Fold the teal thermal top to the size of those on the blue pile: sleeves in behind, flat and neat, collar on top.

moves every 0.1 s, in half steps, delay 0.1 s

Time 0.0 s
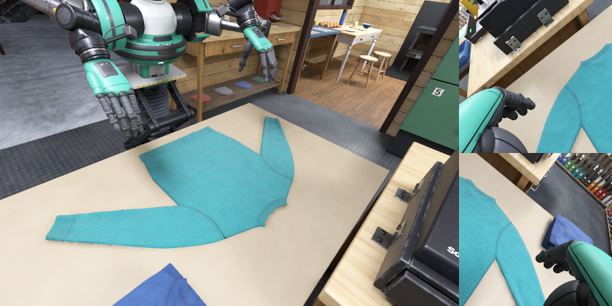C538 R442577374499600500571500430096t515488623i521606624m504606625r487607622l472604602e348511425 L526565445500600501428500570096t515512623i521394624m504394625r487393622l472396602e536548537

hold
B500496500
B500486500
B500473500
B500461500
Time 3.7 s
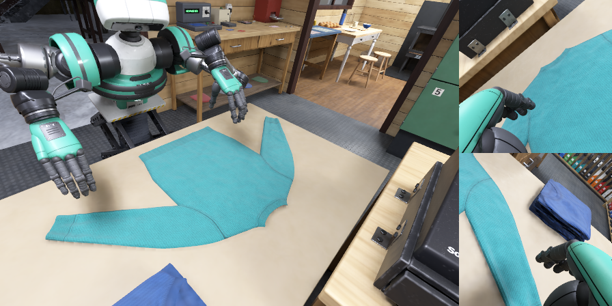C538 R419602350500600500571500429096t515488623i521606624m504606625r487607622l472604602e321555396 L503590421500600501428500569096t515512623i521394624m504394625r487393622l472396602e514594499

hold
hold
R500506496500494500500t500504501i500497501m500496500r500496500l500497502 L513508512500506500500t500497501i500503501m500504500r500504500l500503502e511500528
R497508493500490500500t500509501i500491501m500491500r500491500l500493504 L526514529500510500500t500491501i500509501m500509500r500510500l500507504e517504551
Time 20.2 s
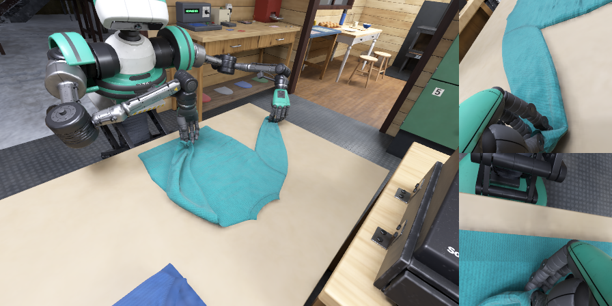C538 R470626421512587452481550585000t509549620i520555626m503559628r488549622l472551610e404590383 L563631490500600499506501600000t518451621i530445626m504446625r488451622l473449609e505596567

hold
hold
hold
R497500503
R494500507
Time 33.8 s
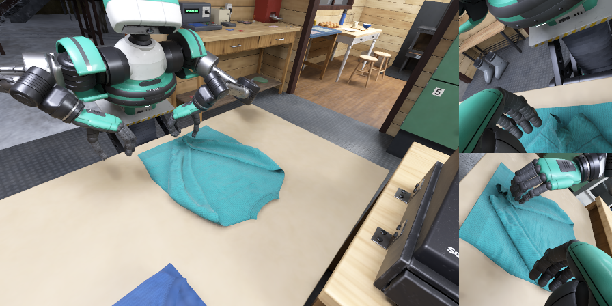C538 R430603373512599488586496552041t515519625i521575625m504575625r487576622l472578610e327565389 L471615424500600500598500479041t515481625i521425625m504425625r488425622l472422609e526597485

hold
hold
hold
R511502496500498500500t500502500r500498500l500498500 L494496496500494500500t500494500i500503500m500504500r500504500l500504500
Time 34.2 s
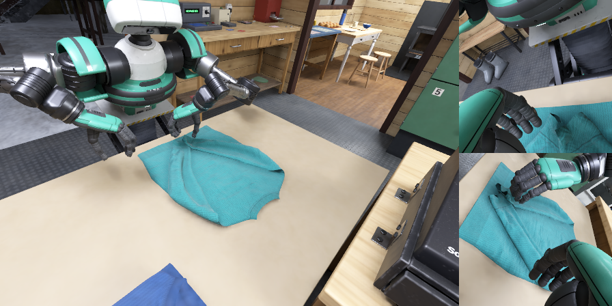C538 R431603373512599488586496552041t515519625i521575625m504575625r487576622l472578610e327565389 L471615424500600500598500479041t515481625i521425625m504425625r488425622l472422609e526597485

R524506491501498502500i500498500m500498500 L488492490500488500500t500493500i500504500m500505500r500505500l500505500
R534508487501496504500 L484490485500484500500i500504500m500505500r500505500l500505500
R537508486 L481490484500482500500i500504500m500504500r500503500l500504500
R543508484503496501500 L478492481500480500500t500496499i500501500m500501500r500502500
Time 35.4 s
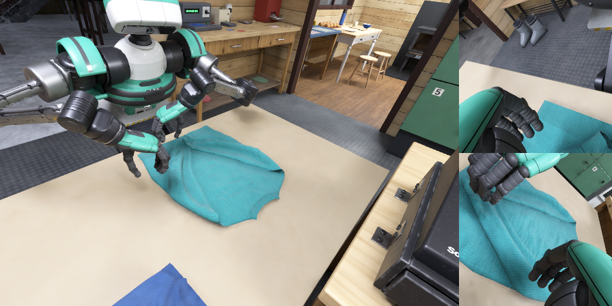C538 R455609364507600494581498559037t516521625i521573625m504573625r487574622l472576610e355579367 L458613413500600501598500521028t515474624i521431625m504432626r488431622l472429609e523596479

R558512478503494501500 L469504475498470501500t500500501
R558510478503494503500e569510485 L469506475500472500500
R558510478501494504500e570506486 L469506475500472500500
R557510481501494504500e567504492 L472508476500472500500e494494485
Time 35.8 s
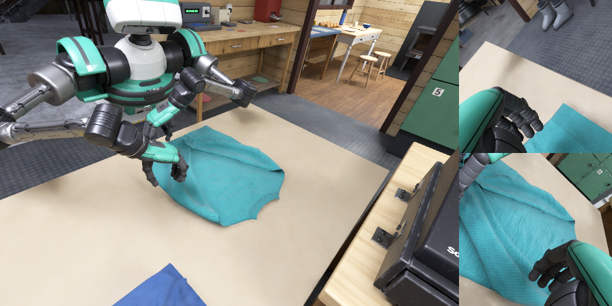C538 R467612359505600497578498563037t516521625i521573625m504573625r487574622l472576610e370583362 L452614408500600500591500541028t515475625i521431625m504432626r488431622l472429609e522596476

R553514482501494504500 L473510478498474501500
R551510481501494502500 L474508478498476501500
R547510482501496502500 L475512479500476500500
R543508484501496502500 L478512481500478500500
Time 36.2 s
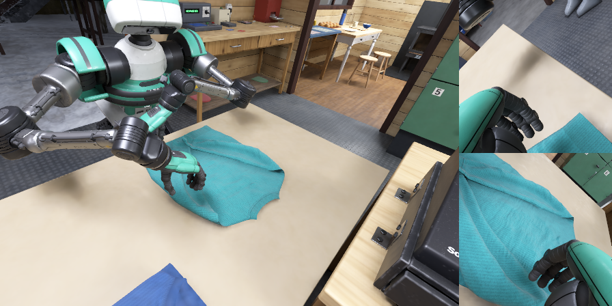C538 R478615355502600498575500566037t516521625i521573625m504573625r487574622l472576610e384584361 L446616403500600500582500557028t515474625i521431625m504432626r488431622l472429609e520596473

R540508487501496502500 L478512483498480501500
R536508488501496502500 L482512486498482501500
R530506489501496502500 L485512489500486500500
R517502494 L491506493500492500500
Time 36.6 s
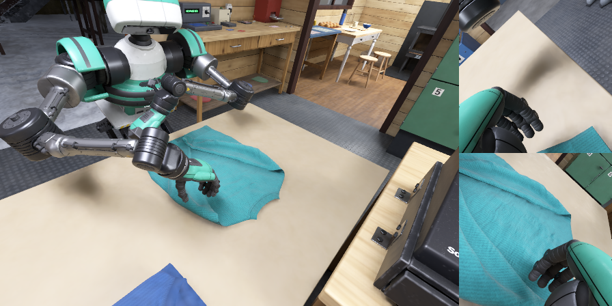C538 R486617352500600500573500568037t516521625i521573625m504573625r487574622l472576610e395584362 L442618399500600500573500569028t515474625i521431625m504432626r488431622l472429609e517596470

hold
hold
hold
R501506502500502500500 L501506502
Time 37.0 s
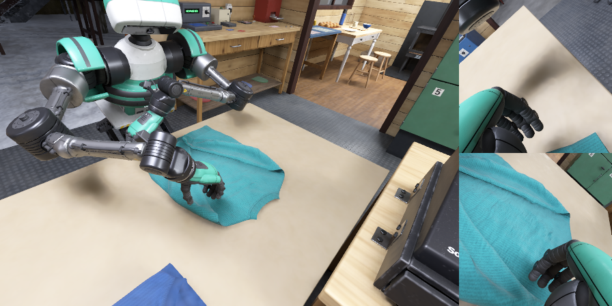C538 R489617351500600500572500569037t516521625i521573625m504573625r487574622l472576610e399584362 L441619398500600500570500571028t515474625i521431625m504432626r488431622l472429609e517596469

R501512502 L501512502500502500500
R499520503500504500500 L501516504500504500500
R497522503500506500500 L501518504500504500500
R497524503500506500500 L501520504500504500500
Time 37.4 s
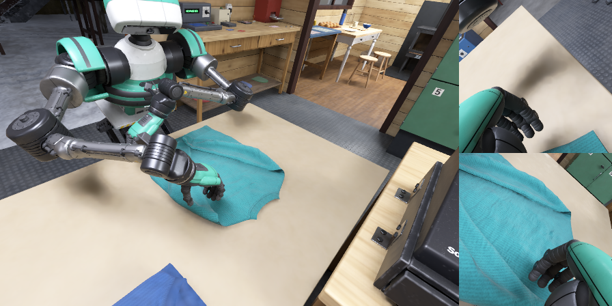C538 R489619351500600500573500568037t516521625i521573625m504573625r487574622l472576610e398585362 L441621398500600500571500570028t515474625i521431625m504432626r488431622l472429609e517597470

R497524503500506500500 L501522502500504500500
R500526504499506498500 L503524503499506498500
R498526505500506500500 L503524503499506498500
R498526505500506500500 L501520504500504500500
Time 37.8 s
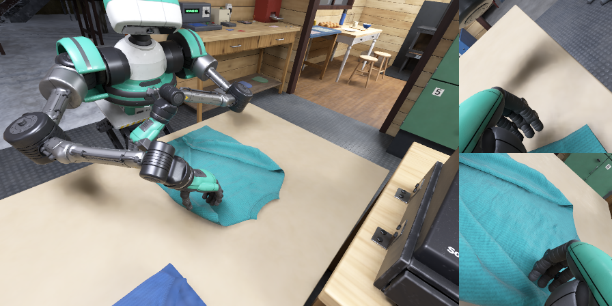C538 R488625352500600500576500565037t516521625i521573625m504573625r487574622l472576610e395587362 L441626399500600500573500568028t515474625i521431625m504432626r488431622l472429609e517600472

R499522503500506500500 L501518502500504500500
R499520503 L501516502500504500500
R499516503502502499500e494502500 L501514502
Re496498500 L501508502
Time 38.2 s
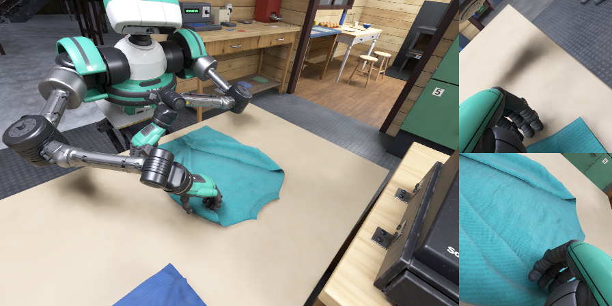C538 R488630353500600500579500562037t516521625i521573625m504573625r487574622l472576610e394589363 L442630399500600500576500566028t515474625i521431625m504432626r488431622l472429609e517601473

R500502500500502500500
hold
Lt500501500
hold
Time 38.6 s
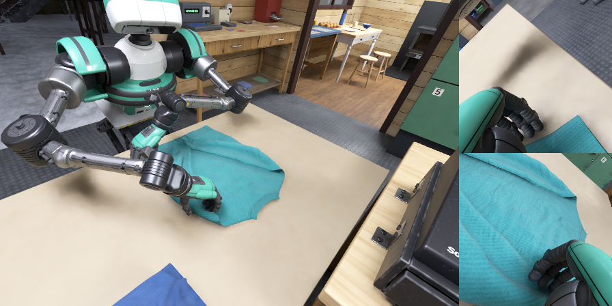C538 R488631353500600500579500561037t516521625i521573625m504573625r487574622l472576610e393589363 L442631400500600500576500565027t515474625i521431625m504432626r488431622l472429609e517602473

R500502500 L500502500
R500504500t499502500i500498500m500498500r500498500l500499500 L500504500t500499500i500501501m500501500r500502500l501501500
R501504502t500507499i500497500r500494500l500494500 L501504502t500496499i500501500m500502499r500506500l501505500
R501504502t501516497i500493499m500496499 Lt501491498i500503499m500503499l500505500
R503504503t502526492i499487497m500493498r500495500l500494500 Lt500499500i500502500m500501500r500502500l500503500
Rt503531488i499483495m500490497r500496500l500496500 L501502502t501493498i500505499m500502499r500503500l500503500
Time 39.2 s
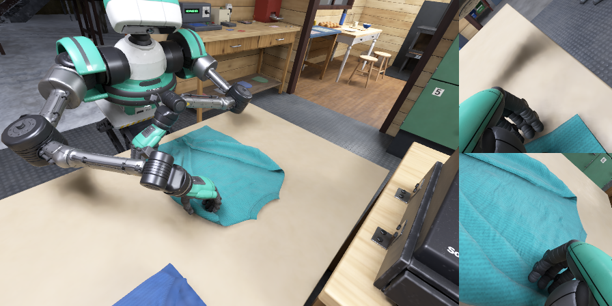C538 R488631353500600500579500561028t516527624i521570625m504571625r487569622l472571610e393589363 L442631400501600500576499565023t515471624i521433625m504433625r488436622l473433609e517602473

R503502501i499486496r500496500l500496500 Lt500502501i500500501m500501501r500499500l501500500
R503500501t501512495m500494499r500496500l500496499 L503502501t500501501i500502500m500501500r500502500l500502500
R503500503t501509497i500491498m500496500r500496500l500496499 L503500501t501490497i500505498m500503499r500502500l500502500
Rt501512495i500489497m500495499 Lt503476491i500514495m500507497r500504500l500503500
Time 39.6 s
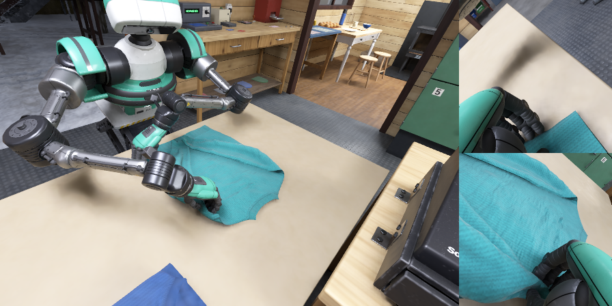C538 R489632354500600500579500561001t517546618i520562623m504562623r487564622l472566610e394589363 L442631400500600500576500565018t515468623i521435625m504435625r488437622l473435609e517602474

R503500503i500488497m500495499r500497500l500497500 L503502501t504468485i499517493m500510496l500503500
Rt502515493i500486496m500494499r500497500l500497500 L501500502t503477489i499512496
R503500503t502516493r500497500 L501500502t503481490i499513496m500505499r500502500l500502500
Rt502518491i500485495m500493498r500497500l500498500 L501498502t503481490m500504499l500502500
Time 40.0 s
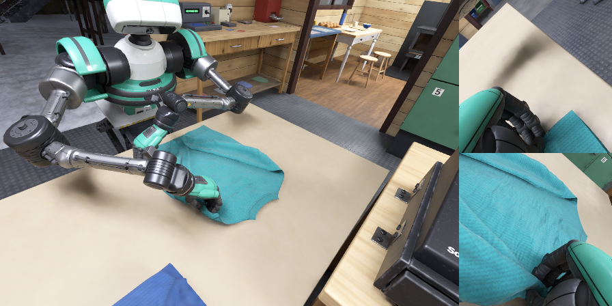C538 R489632354500600500579500561000t517546619i521561624m504560623r487561622l472562609e394589363 L443632400500600500576500565000t516454620i520441623m504443622r488440622l473438609e518602474

R503502503t502520490i499483494m500493497r500497500l500498500 L503500501t503481490i500516495r500503500l500503500
Rm501493497l500498500 L503500501t503484492i500515494m500505499r500503500l500503500
R503502503t502520489i499482493m501493497 L503500501i500516494m501506499r500503500l500503500
R503502503t502521489i500481493r500499500l501498500 L501498504t502484492
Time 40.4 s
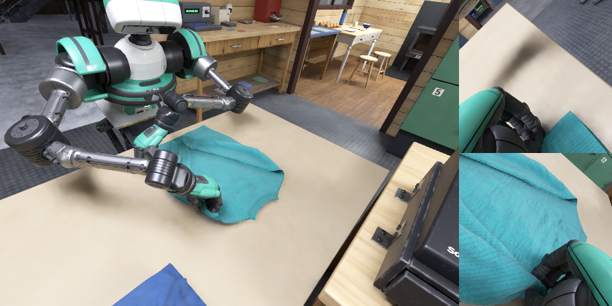C538 R490631354500600500579500561000t517546620i520562625m504558624r487557622l472560609e395590363 L443632401500600500576500565000t517449618i520443624m504444623r488443622l472441609e518602475

R503502503r500499500 Li499517493m501506497r500503500l500503500
R503502503i499481493m500493498 L503500501t502483491i498518493m500507497
Rr500499500 Ll500502500
Rt501522488m500493497r500499500l500499500
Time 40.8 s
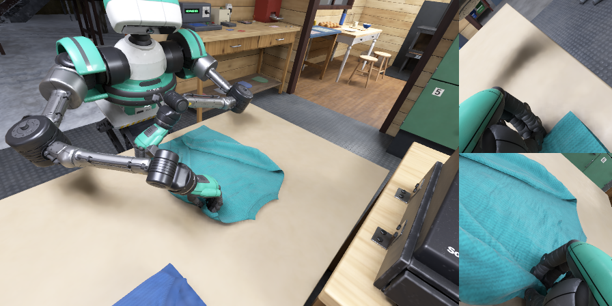C538 R490631355500600500579500561000t518547620i522561625m504557624r488556622l473558609e395590363 L443631401500600500576500565000t517448618i521443625m504445624r488446622l472444609e518602475

Ri498480492m500493497r500498500 Lt503482490i500519492m501507497r500502500l500501500
Ll500501500
Rm501493497 Lm501508497
Lt503482489i497519492l500501500
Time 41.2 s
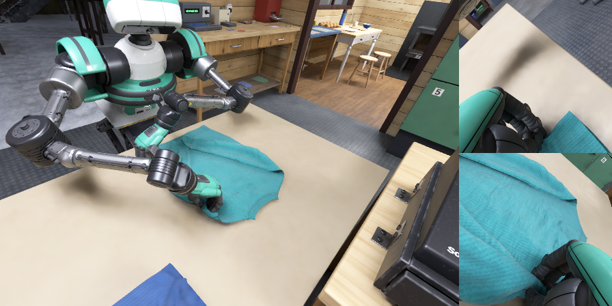C538 R490631355500600500579500561000t517547620i520562625m503556624r487555622l473557609e395590363 L444631401500600500576500565000t517448619i522443625m504445624r488448622l472446609e518602475

Rl500499500 Ll500501500
R500502500 L500500500t503481489m500508496r500501500
R503498501498498501500 L501498502498500501500i502521491
R503492501 L501492504l500501500
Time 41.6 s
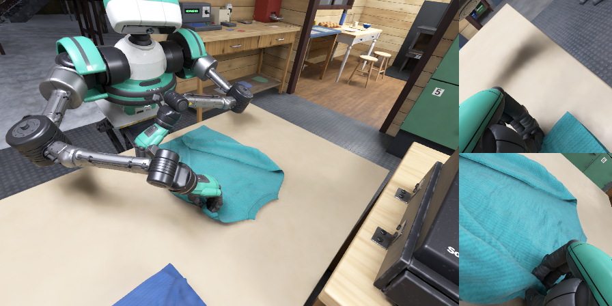C538 R490631355500600500579500561000t517547620i520562625m504556624r487554622l473556609e395590363 L443631401500600500576500565000t515448619i517442625m504446624r488449622l472447609e518602475

R505488502497498503500 L502486506497498503500
R506482504495498504500i500479492 L503482507495498504500
R507480506495496504500 L503482507496498506500
R506480504495496504500 L503482507496498506500
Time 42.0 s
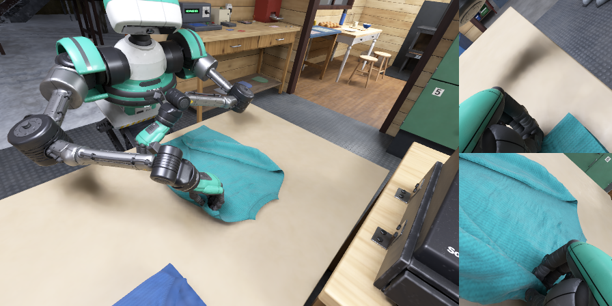C538 R491629355498600498578503562000t518547620i520562625m504556624r487554622l473556609e397588363 L444629402498600498575503566000t515448619i517442625m503447624r488449622l472448609e519602477

R506480504495496504500t501523488m500493497 L505482507497498503500
R506482504495496504500 L505482507497498503500
R506482504497498503500r500499500 L502484506497498503500
R505486502497498503500t501523487i498478491m501493497l500499500 L500488506
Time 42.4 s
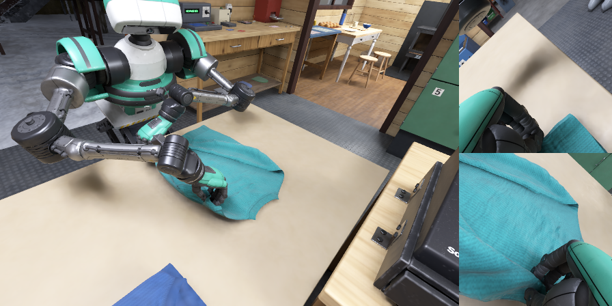C538 R493625356496600495576507564000t518547620i522562626m504555624r488554622l473556609e400586363 L445625403495600495574507567000t515448619i517442625m503447624r488449622l472448609e521602479

hold
L500496500498500501500
hold
hold
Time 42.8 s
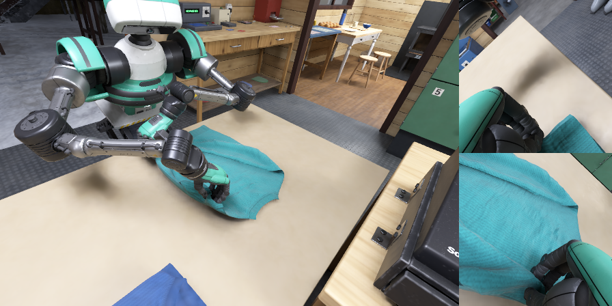C538 R493624356494600493576509565000t519547621i522562626m504555624r488554622l473555609e401585363 L445624404494600494573508567000t515448619i517442625m503447624r488449622l472448609e521602480

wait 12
R501494504499500503500 L501496504
R506490504496500506500 L505490507499498503500e508494510
R509486507494498507500 L508486510496498506500e511494517
R510488509492498507500 L509486512496498506500
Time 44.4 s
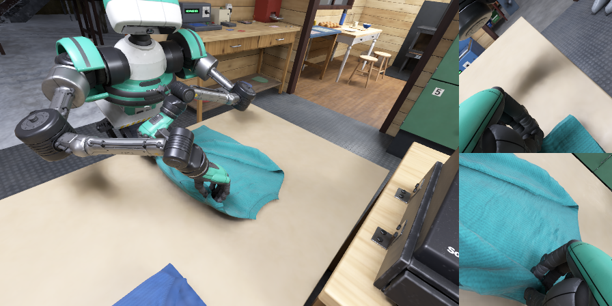C538 R494623356492599492575511565000t519547621i522562626m504555624r488554622l473555609e403584363 L445623404494600493573509568000t515448619i517442625m503447624r488449622l472448609e522602481

R513486512492498507500 L509488514496498506500
R515486511492498507500 L509488514493498505500
R516488513491498510500 L512488515494498507500
R516490513491498510500 L513488517494496507500
